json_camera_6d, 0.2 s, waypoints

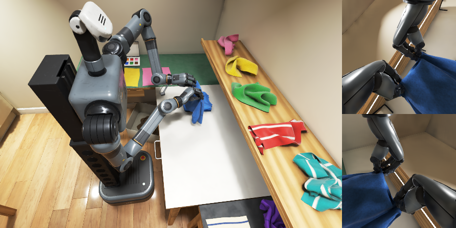R 161 -100 956, 82 19 55, 36 -91 -22, 0, tips 13 43 122, 24 49 124, 6 54 126, -13 47 121. L 134 -181 1025, 81 19 56, -59 20 79, 1, tips 19 -40 123, 25 -59 126, 6 -57 126, -13 -48 121. Base. Camera 1721, 5 -64 -77
{"right": {"position": [0.161, -0.100, 0.956], "rotation": [-0.452, -0.377, 0.808, 0.360, -0.906, -0.221], "gripper": 0.000, "thumb": [0.013, 0.043, 0.122], "index": [0.024, 0.049, 0.124], "middle": [0.006, 0.054, 0.126], "ring": [-0.013, 0.047, 0.121]}, "left": {"position": [0.134, -0.181, 1.025], "rotation": [-0.037, 0.962, -0.272, -0.585, 0.200, 0.786], "gripper": 0.001, "thumb": [0.019, -0.040, 0.123], "index": [0.025, -0.059, 0.126], "middle": [0.006, -0.057, 0.126], "ring": [-0.013, -0.048, 0.121]}, "base": [0.000, 0.000, 0.000]}

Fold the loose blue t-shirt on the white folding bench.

{"right": {"position": [0.161, -0.100, 0.956], "rotation": [-0.451, -0.377, 0.809, 0.360, -0.906, -0.222], "gripper": 0.000, "thumb": [0.022, 0.076, 0.104], "index": [0.022, 0.027, 0.113], "middle": [0.006, 0.040, 0.118], "ring": [-0.013, 0.048, 0.121]}, "left": {"position": [0.134, -0.181, 1.024], "rotation": [-0.037, 0.962, -0.272, -0.585, 0.200, 0.786], "gripper": 0.000, "thumb": [0.023, -0.075, 0.103], "index": [0.022, -0.034, 0.114], "middle": [0.006, -0.042, 0.118], "ring": [-0.013, -0.049, 0.121]}, "base": [0.000, 0.000, 0.001]}
